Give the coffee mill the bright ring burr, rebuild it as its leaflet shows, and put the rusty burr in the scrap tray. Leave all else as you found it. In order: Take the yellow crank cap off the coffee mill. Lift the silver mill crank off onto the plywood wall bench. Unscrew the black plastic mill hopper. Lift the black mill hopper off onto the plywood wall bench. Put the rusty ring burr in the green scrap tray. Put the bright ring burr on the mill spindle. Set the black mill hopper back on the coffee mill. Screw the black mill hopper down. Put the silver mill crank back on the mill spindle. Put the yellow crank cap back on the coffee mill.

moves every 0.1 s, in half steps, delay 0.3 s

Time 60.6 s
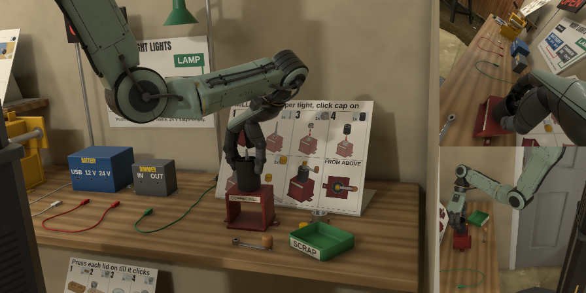C515 R507586526500600501429499570050t521520649i531589650m508590650r486551567e456529468

Rt500510499i499495500m500495499
Rt500499500i500501500m500500499
Rm500501500
hold
Rt499500500i500501500m500501500
Rt499498500i500502500m500502500
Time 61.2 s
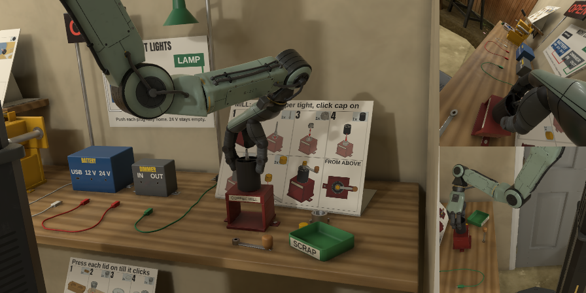C515 R507586526500600501424499565053t522519649i532591650m508591650r486551567e458529470

Rt499496500i500506500m500505500r500499503
R500500500t498496500i499505500r500499506
Rt499499500i499503500r500499506
Rt499501500r500499507
R500500500500514500500r500499506
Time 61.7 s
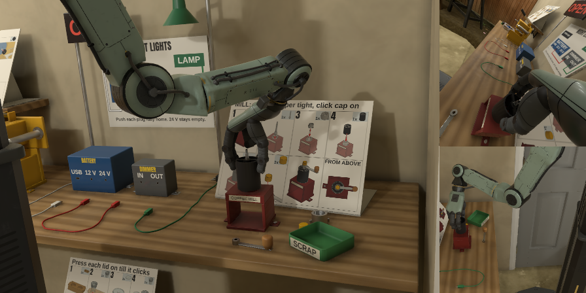C515 R508586526500600500424500565060t521515649i532595650m508595650r486551569e459528470

R500500500500532500500r500499505
R499502499500558500500r500499503
R499500499500582500500
R499500499500590500500
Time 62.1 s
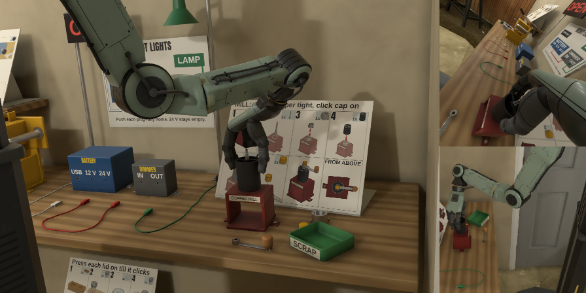C515 R508586526500600500429500571062t520516649i531597650m508597650r486549578e456530468

R499500499500588500500
R499500501500582497500
R499500501500574497500
R500500500501568499500
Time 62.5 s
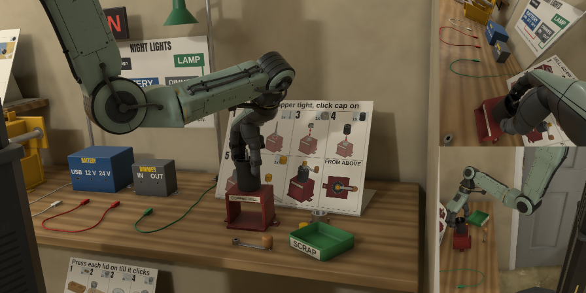C515 R508586526499600500482500598062t520516649i531597650m508597650r486548580e440534459

R500500500500562497500
R500500500499558499500
R500500500499554499500
R500500500500554497500
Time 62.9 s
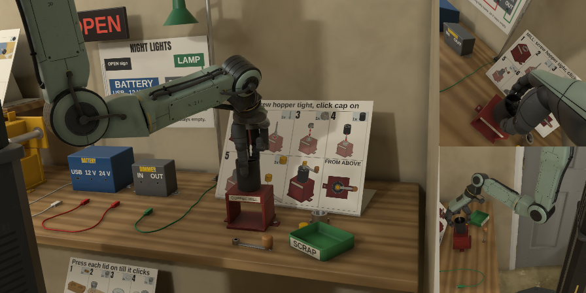C515 R508586526499600500531500595062t520516649i531597650m508597650r486548580e429536454

R500500500500552497500
R497500500500550500500
R499500501500550500500
R500500500499552499500
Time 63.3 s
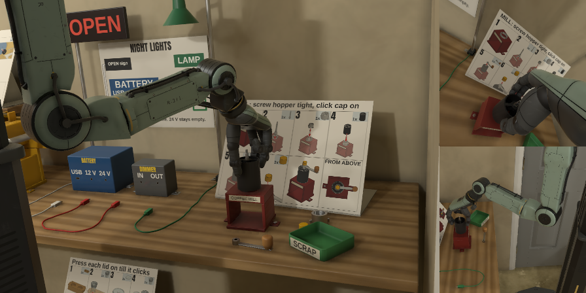C515 R508586526499600500572500570062t520516649i531597650m508597650r486548580e421535449

R501500501499554499500
R501500501500554500500
R500500500500556500500
R500500500499560501500
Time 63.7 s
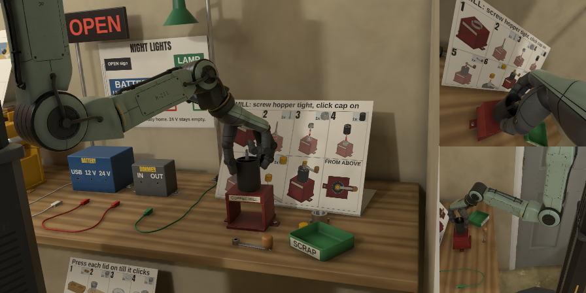C515 R508586526500600500593500537062t520516649i531597650m508597650r486548580e422536449

R499500501499564501500
R500502503497570500500
R500502503499576501500m500499500
R500500503499580501500
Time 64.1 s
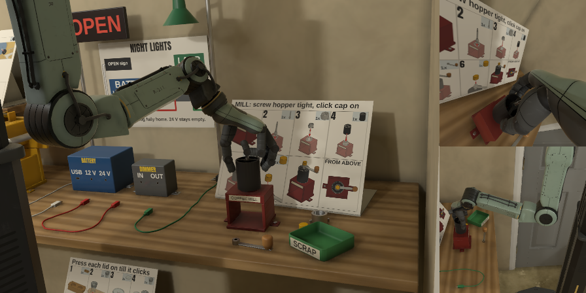C515 R508586526500600501600500493062t520516649i531597650m508597650r486548580e427536455

R500500500497570503500
R500500500497550503500
R499500499497528503500
hold
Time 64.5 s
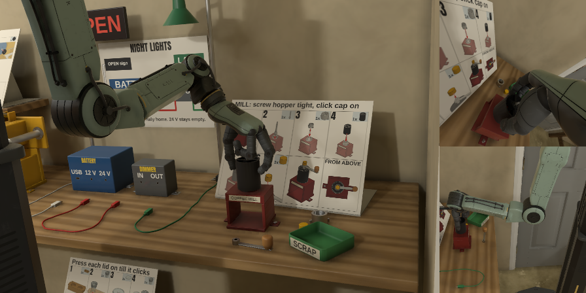C515 R508586526501600501580500440061t520516649i531597650m508596650r486548580e436534469

R500500500501502501500
hold
Ri500499500m500499500
Rt500504500i500496500m500495500
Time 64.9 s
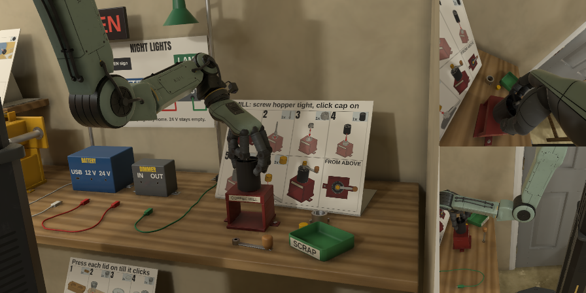C515 R508586526500600500568500426061t520516649i531597650m508596650r486548580e438533473

Rt500508500i500492500m500494500
Rt499505500i500495500m500494500
Rt499499500i500495500m500499499
Rt500510498i499495499m500494498r500500499
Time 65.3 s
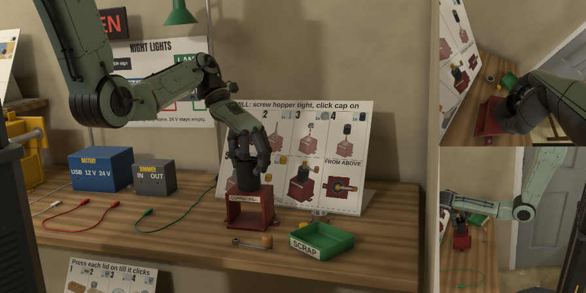C515 R508586526500600501568501426055t520519649i531593650m508593650r486548580e438533473

Rt502527495i499488498m499486496r500500497
Rt504542488i498481496m499479494r500500496
Rt504543487i498480495m499479493
R500498500500488500500t504543487i498478495m500477493r500500497
R500496500500472500500t504541487r500500497
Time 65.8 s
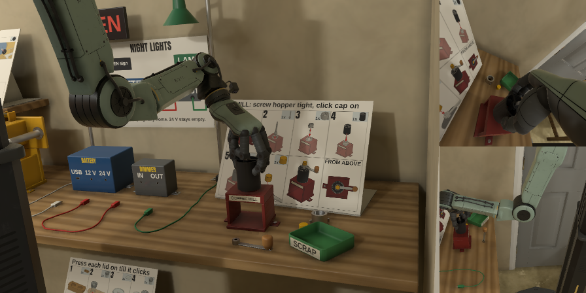C515 R508586526500600501568501426051t520521649i531590650m508591650r486548578e438533473

R501498499500452500500t503539488i498480495m500479493r500500497
R500498500500430500500t503536490i498482496m499481494r500501497
R500498500501422499500t502531492i498485497m500483495r500501497
R501498499501424499500t502529494i498486498m500485496r500501497
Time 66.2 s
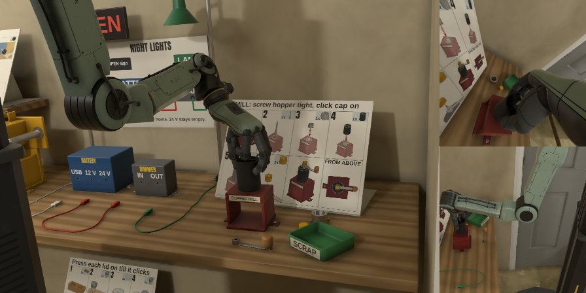C515 R508586526499600500578501437049t520522649i531589650m508591650r486548574e437533470

R501498499501428499500t502527494i498487498m500486496r500501497
R500498500501434499500t501526495i498488498
R500498500501440499500t501525495i499489498m500488497r500501498
R501498499503444500500r500502499
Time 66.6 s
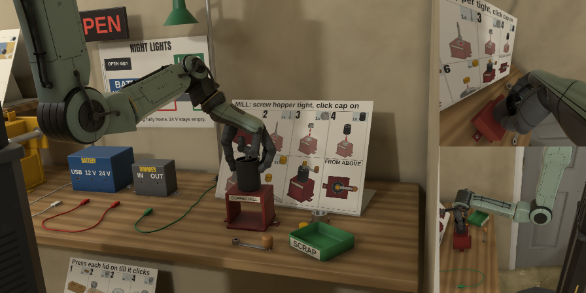C515 R508586526499600499600501496050t520520649i531589650m508590650r486550569e427536454

R501498499503446500500t501528494i499488497m500487496
R500500500501448499500t501530493i498487497m500486496
R500500500501448499500t501531493
R501498499501448501500t501532492i498486497m500485495
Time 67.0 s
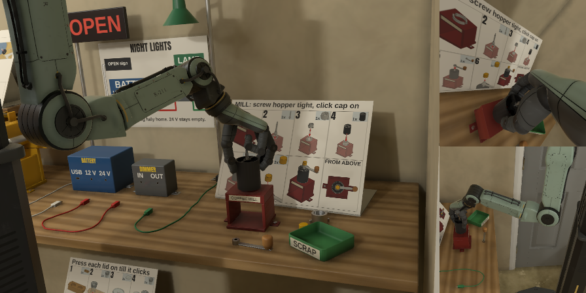C515 R508586526499600500592501540050t521520649i531589650m508590650r486552568e422536449

R501498499501450501500t501534491i498484497m500483495
R503498500501448501500
R503498500501446501500
R503498500501446501500
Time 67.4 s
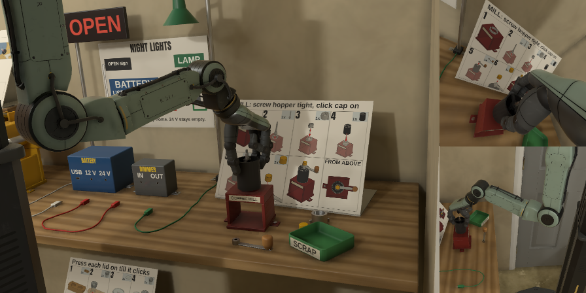C515 R507586526500600499573501568050t521521649i531589650m508590650r486552568e421535449

R503500500500442500500t500532492i498485497m500484495
R503500500500438500500
R503500500501434501500t500530493i499486497m500485496
R503500500500426503500
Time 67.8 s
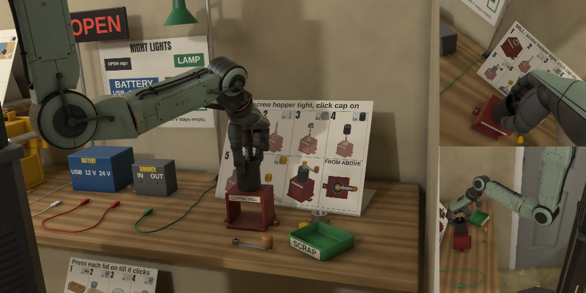C515 R507586526500600500534500594050t521521649i531589650m508590650r486552568e427536453

R503500500500420503500
R503500500500414503500t500529494m500486496
R501500501500406503500
R503498503500416503500t499528494
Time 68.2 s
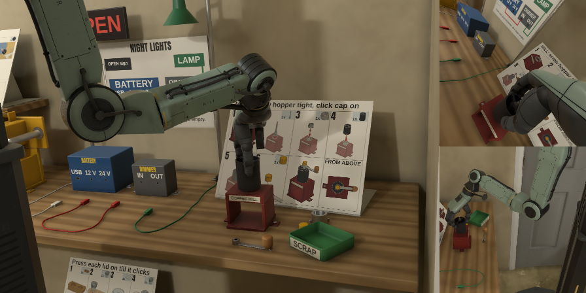C515 R507586526501600500480500598050t521521649i532589650m508590650r486552568e441534460

R503498503500440503500i498487498m499486496
R501498501499466501500t499529493
R501498501499486501500t500531493i497486497m499485496
hold
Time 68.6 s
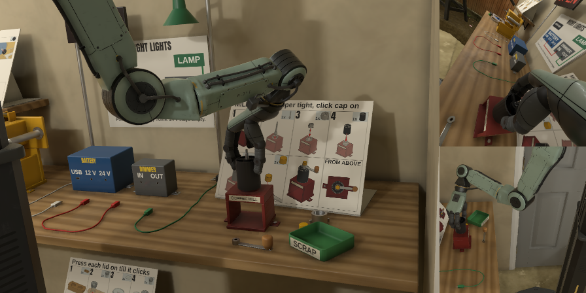C515 R507586526500600500431500573050t521521649i532589650m509590650r486552568e454530467

Ri498485497
Rt500532492m500484495
Rt499516497i499492499m500492498
Rt500499500i499500500m500499500
Ri500501500m500501500
hold
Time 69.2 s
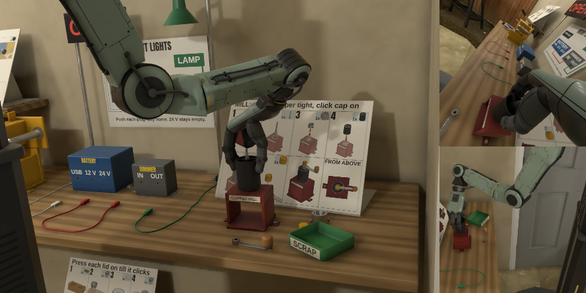C515 R507586526500600500424500565053t521519649i531591650m508591650r486552568e458529470

Rt499500500i500501500m500501500
Rt499500500m500501500
Rt499496500i499505500m500505500r500500501
Rt499496500i499505500r500498505
R500500500t499497500r500499506
Rt499500500i500501500r500499506
R500500500500508500500m500500499r500499506
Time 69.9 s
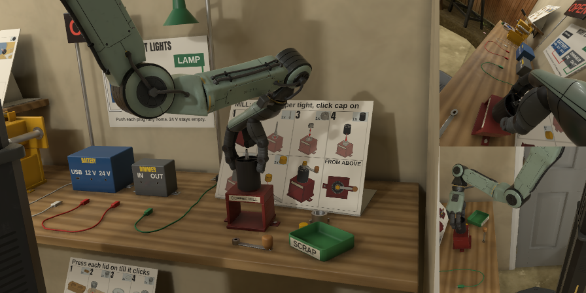C515 R508586526500600500424500565059t521517649i531594650m508595650r486552568e459528470

R500500500500524500500r500498505
R499500499500548500500r500498504
R499500499500574500500
R497500500500588500500
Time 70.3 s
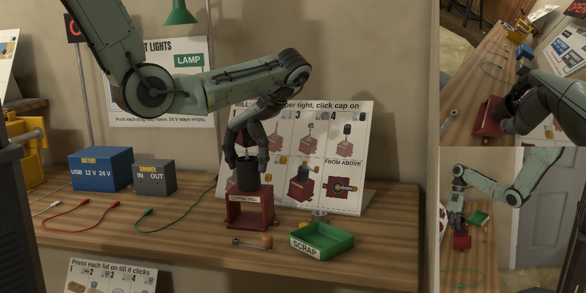C515 R508586526500600500427500569062t520515649i531597650m508597650r486550576e457529468

R499500499500590500500r500500501
R499500499500584497500
R499500501500576497500
R499500501500570497500
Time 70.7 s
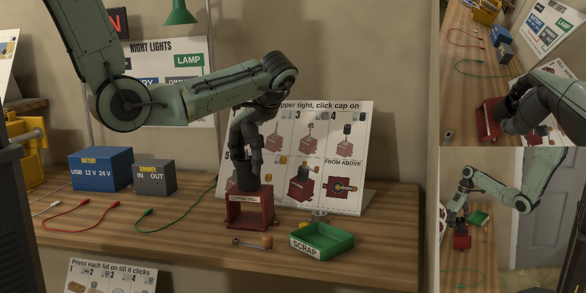C515 R508586526499600500467500595062t520516649i531597650m508597649r486548579e446533462

R500500500501566499500
R500500500501560499500
R500500500499556499500
R500500500499554499500
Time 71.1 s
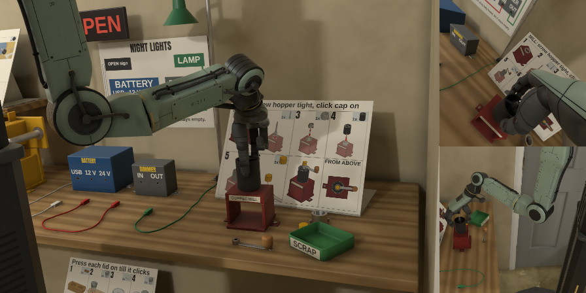C515 R508586526499600500532501595062t520516649i531597650m508597649r486548580e427536453

R500500500500552497500
R499500501500552497500
R499500501499550499500
R500500500499550499500
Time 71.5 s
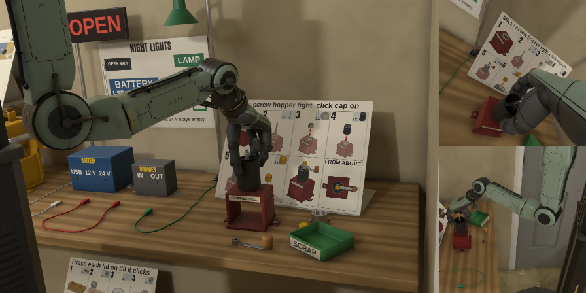C515 R508586526499600500565501576062t520516649i531597650m508597649r486548580e423536450

R501500501500552500500
R501500501500554500500
R500500500499556499500
R500500500497558500500
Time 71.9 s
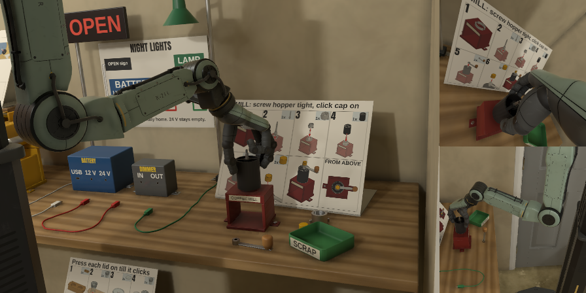C515 R508586526500600500591500541062t520516649i531597650m508597649r486548580e422535449

R499500501499564501500
R500500503499568501500
R501500501499572501500
R500500500499578501500
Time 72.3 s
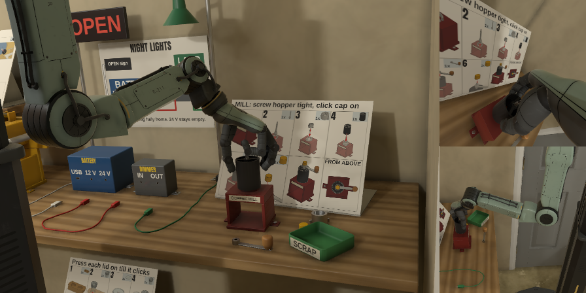C515 R508586526500600500600500498062t520516649i531597650m508597649r486548580e427536454

R500500500499576501500
R499500501499560501500
R499500501497538503500
R500500500497516503500
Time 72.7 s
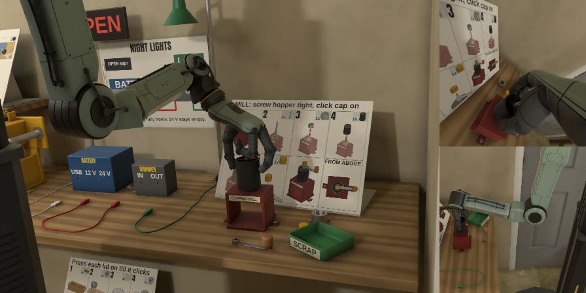C515 R508586526501600501583500444062t520516649i531597650m508597649r486548580e435534468

hold
hold
Rt500501500i500499500m500499500
Rt500505500i500495500m500496500
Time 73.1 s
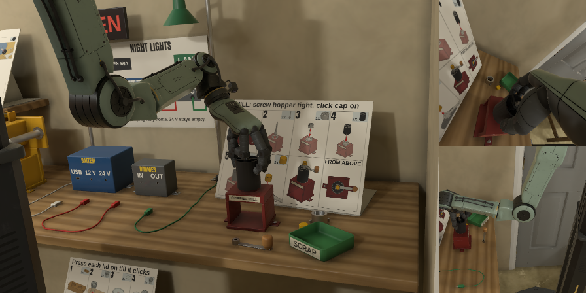C515 R508586526500600500567500426062t520516649i531597650m508597649r486548580e438533473

Rm500495500
Rt500505500i500495500m500495500
Rt500499500i500494500m500495501
Rt500503500i500498500m500499500
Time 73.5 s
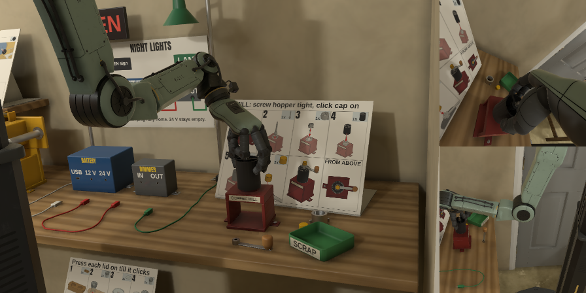C515 R508586526500600500568500426057t520518649i531594650m508594650r486548580e438533473

Rt501521496i499491498m500492497r500500497
Rt503537491i498484496m499485495r500500496
Rt504544487i498480495m499481494
R499498499500488500500t504542487r500500496
R499498499501472501500t504543487i498477495m500479494
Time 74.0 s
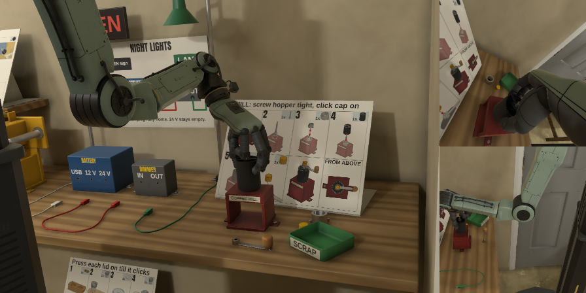C515 R508586526500600500568500426052t520520649i531590650m508591649r486548578e438533473

R500498497503448500500r500500497
R500498497501426499500t503542487r500501497
R500498500501420499500
R500500500501424499500t502543486r500501497
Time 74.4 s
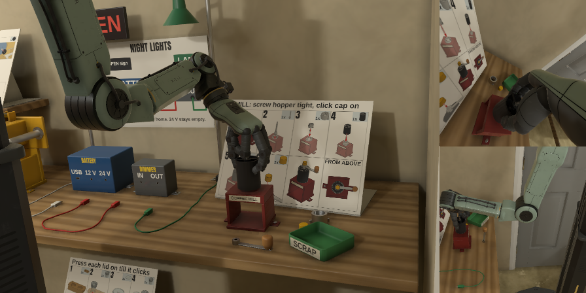C515 R508586526499600500582501443050t521521649i531590650m508590649r486548573e435534467

R500500500501430499500
R500500500503434500500r500501497
R500500500503440500500
R500500500501444499500
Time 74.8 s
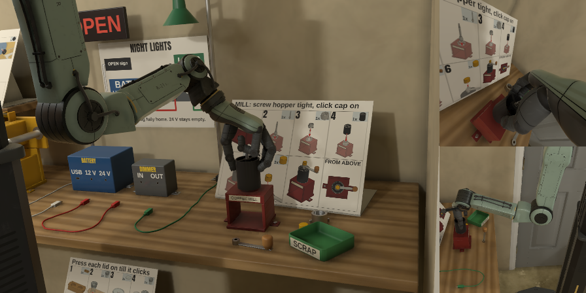C515 R507586526500600499600500497050t521521649i531590650m508590649r486550570e427536454

R500500500501446499500r500502499
R501500499501448501500
R501500499501450501500
R501500501503450500500
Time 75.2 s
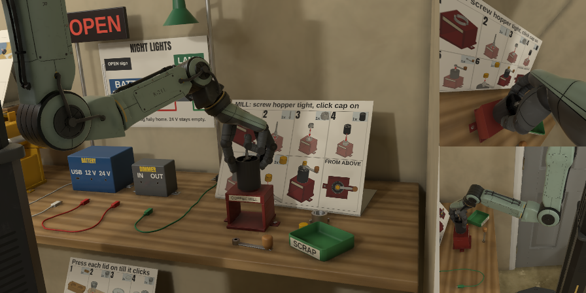C515 R507586526500600500591500540050t521521649i531590650m508590649r486551568e422535448

R501500501501448501500
R501500501500448500500
R501500501500446500500
R501500501501444501500
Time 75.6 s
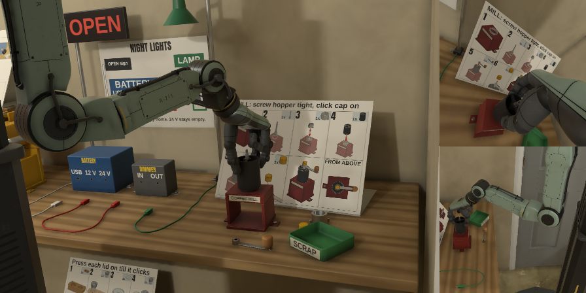C515 R507585526500600500569500572050t521521649i531590650m508590649r486552567e422536449

R501500501501444501500
R501500501500440500500
R501500501499432501500
R501500501500426503500
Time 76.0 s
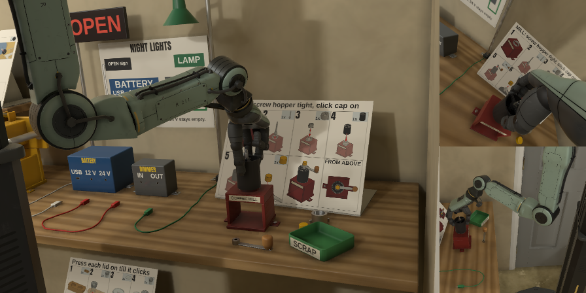C515 R507585526500600500534500594050t520521649i531589650m508590649r486552567e427536453

R501500501500420503500
R501500501500412503500
R501498501500416503500
R501494501499438501500
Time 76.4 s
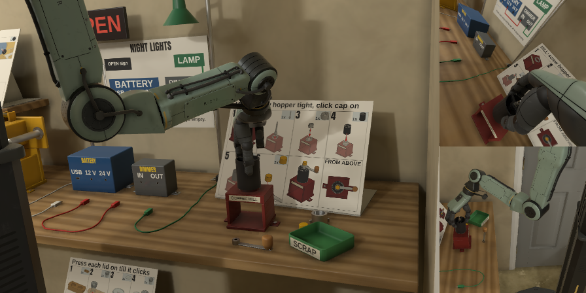C515 R507585526500600500479500598050t521521649i531589650m508590649r486552567e441534460

R501492501499462501500
R499494501499482501500
hold
R499498499
